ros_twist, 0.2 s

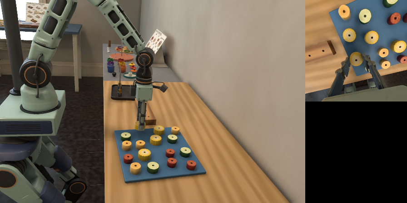R 430 -61 65, 0 0 -100, -1 -100 0, 44. Base. Camera 278 -940 578, 20 89 -42, 98 -17 9

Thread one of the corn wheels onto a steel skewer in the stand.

twist: {linear: {x: -0.016, y: 0.137, z: 0.158}, angular: {x: 0.00, y: 0.00, z: 0.00}}
gripper: {position: 0.035}
cmd_vel: {linear: {x: 0.000, y: 0.000}, angular: {z: 0.00}}
